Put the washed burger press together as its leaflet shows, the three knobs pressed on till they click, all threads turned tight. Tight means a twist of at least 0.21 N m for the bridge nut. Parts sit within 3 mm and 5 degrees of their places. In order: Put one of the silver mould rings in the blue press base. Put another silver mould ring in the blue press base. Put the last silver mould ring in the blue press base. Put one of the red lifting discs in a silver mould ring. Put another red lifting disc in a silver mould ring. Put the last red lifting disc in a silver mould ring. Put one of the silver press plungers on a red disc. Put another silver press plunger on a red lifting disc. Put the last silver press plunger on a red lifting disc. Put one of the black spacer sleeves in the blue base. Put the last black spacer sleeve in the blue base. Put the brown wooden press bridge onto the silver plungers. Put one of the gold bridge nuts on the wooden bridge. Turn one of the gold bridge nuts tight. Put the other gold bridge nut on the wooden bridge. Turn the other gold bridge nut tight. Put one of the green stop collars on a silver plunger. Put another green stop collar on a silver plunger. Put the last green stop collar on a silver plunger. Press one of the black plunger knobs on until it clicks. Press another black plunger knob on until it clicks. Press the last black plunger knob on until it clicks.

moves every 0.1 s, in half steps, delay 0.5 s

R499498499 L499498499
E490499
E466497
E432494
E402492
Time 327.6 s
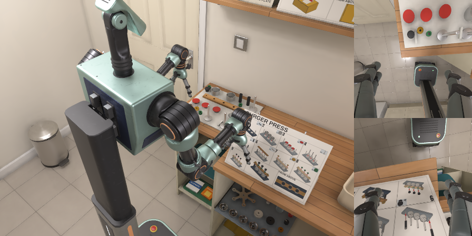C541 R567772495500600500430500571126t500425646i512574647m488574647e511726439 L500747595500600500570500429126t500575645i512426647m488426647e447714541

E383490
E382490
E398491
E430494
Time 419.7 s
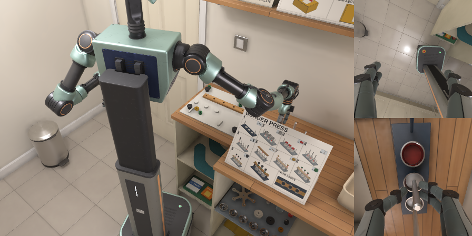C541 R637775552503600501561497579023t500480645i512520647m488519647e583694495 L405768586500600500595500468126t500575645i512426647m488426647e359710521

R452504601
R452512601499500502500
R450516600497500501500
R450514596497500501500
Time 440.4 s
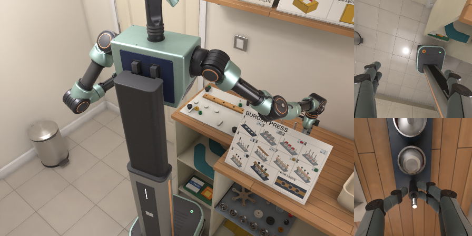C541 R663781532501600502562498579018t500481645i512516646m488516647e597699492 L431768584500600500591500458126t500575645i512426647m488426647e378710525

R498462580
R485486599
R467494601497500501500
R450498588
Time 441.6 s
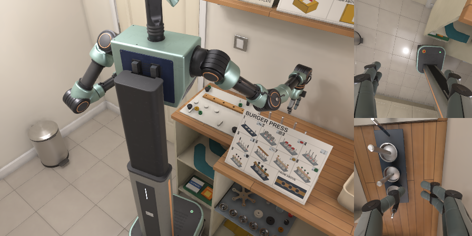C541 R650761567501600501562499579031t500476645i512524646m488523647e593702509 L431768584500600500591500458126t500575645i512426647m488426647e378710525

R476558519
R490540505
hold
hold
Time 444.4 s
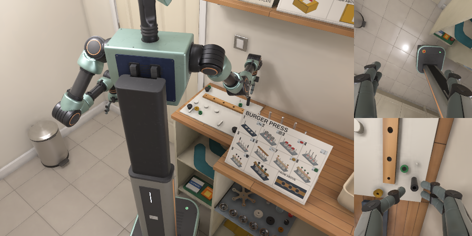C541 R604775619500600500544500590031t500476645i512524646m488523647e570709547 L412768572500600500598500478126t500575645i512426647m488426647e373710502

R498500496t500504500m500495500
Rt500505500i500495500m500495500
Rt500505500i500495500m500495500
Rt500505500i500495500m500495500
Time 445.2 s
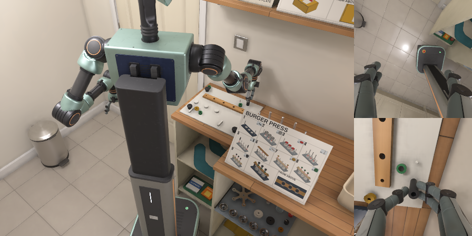C541 R606784618500600500544500590014t500483645i512515646m488514647e569707550 L412768571500600500598500478126t500575645i512426647m488426647e373710502

R500492500t500505498i500497499m500496498
R500468500
R502440494
R507422471500504500500
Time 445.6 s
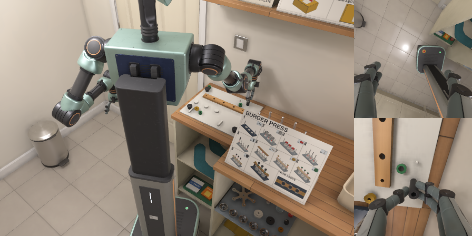C541 R606784618500600500544500590011t500485645i512513646m488512647e569707550 L412768572500600500598500478126t500575645i512426647m488426647e373710502

R511420445500508500500t500506498i500496499m500495498
R516434420502512501500m500494498
R519454403502514501500t500508497i500495498
R522468395502514501500
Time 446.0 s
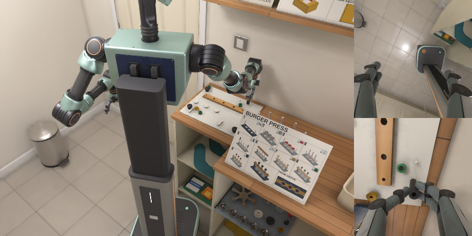C541 R606781619500600500544500590010t500486645i512513646m488512646e569707549 L413768572500600500598500478126t500575645i512426647m488426647e373710502

R520474394500514500500i500494498
R520474394500514500500
R520474399502514501500
R517476414502510501500
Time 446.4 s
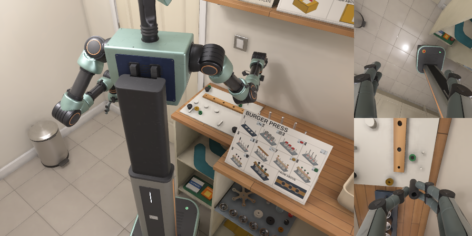C541 R608765605501600501550499587010t500486645i512513646m488512646e576711534 L412768572500600500598500478126t500575645i512426647m488426647e373710502

R514480426502508501500
R509486453
R502492482
R498498499499500502500
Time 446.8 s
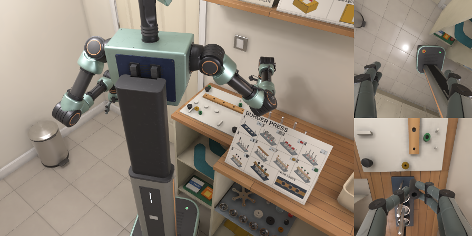C541 R613759583502600502558497581009t500486645i512513646m488512646e591704508 L413768571500600500598500478126t500575645i512426647m488426647e373710502

hold
hold
R491502504
R477512514500502500500
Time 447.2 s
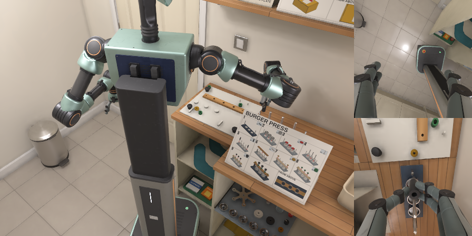C541 R615756569502600503562497578009t500486645i512513646m488512646e605678492 L413768571500600500598500478126t500575645i512426647m488426647e373710502

R476512515
R486508507
R494506501501500498500
R498508499
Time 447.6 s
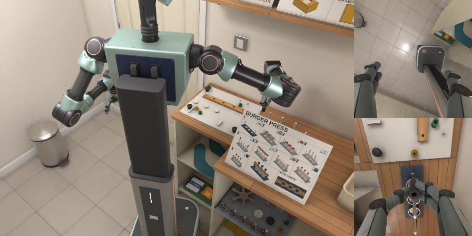C541 R615756570501600502562498579009t500486645i512513646m488512646e605678492 L413768572500600500598500478126t500575645i512426647m488426647e373710502

R498512499
R498512499
R498508499
hold
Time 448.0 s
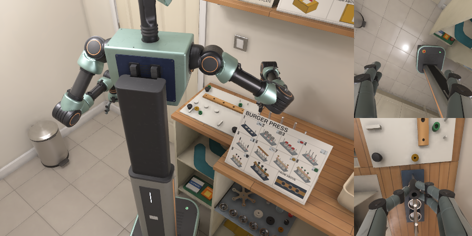C541 R611758572501600502563498578009t500486645i512513646m488512646e601688493 L413768571500600500598500478126t500575645i512426647m488426647e373710502

R498500499
hold
hold
R499512497
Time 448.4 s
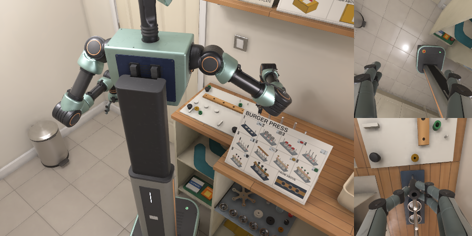C541 R611761572502600502563497578009t500486645i512513646m488512646e599691493 L413768571500600500598500478126t500575645i512426647m488426647e373710502

R499534497
R498556499
R498572499
R497570501
R498554499t500506498
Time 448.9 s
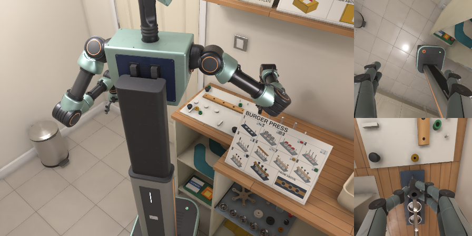C541 R611762572502600502563497578009t500486645i512513646m488512646e599692493 L413768571500600500598500478126t500575645i512426647m488426647e373710502

R498530499t500503499i500497499m500497499
Rt500499500i500501500m500501500
Rt500499500i500502500m500502500
Rt500497500i500503500m500503500
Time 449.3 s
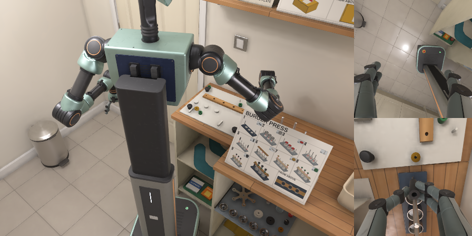C541 R612771572501600502563497578009t500486645i512513646m488512646e592701495 L413768571500600500598500478126t500575645i512426647m488426647e373710502

Rt500496500i500504500m500504500
Rt500494500i500506500m500507500
hold
R498486499m500504500
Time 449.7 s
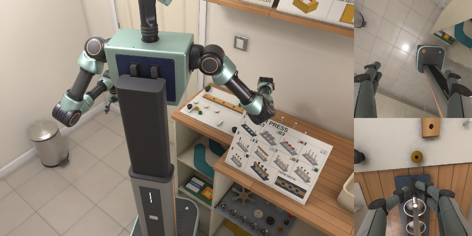C541 R611782572502600502563497578011t500485645i512513646m488513646e587707497 L413768572500600500598500478126t500575645i512426647m488426647e373710502

R499460497
R494434501t500493500i500508500m500507500
R486418510t500488500i500513500m500512500
R465426525
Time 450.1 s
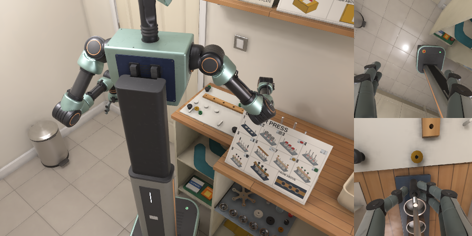C541 R611782572502600502563497578017t500482645i512516646m488516646e587706497 L413768571500600500598500478126t500575645i512426647m488426647e373710502

R440460545499500502500t500493500
R423488560
R416502565
R416506565497498501500m500501500
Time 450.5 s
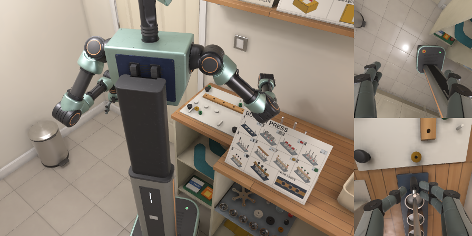C541 R611776572502600502563497578026t500478645i512521646m488521646e591702495 L413768572500600500598500478126t500575645i512426647m488426647e373710502

R417508563
R419508564
R424510567
R432512573500498500500
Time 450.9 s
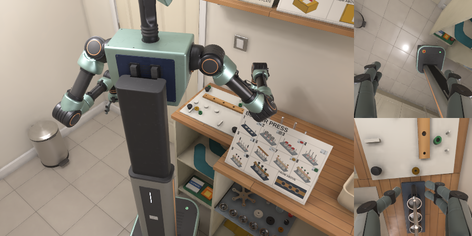C541 R602764580501600502563497578049t500467645i512533646m488532646e587708502 L413768571500600500598500478126t500575645i512426647m488426647e373710502

R443514582
R458526585500498500500
R474550574
R484568554500500500500
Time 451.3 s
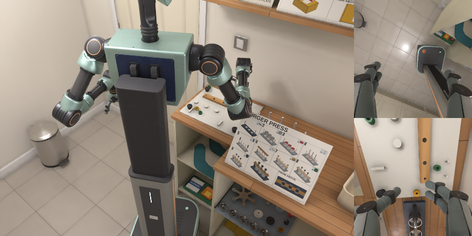C541 R582766596501600501562499578050t500466645i512533646m488533646e566721519 L412768572500600500598500478126t500575645i512426647m488426647e374710502

R493570526
R498556506
R502528497
R502504497
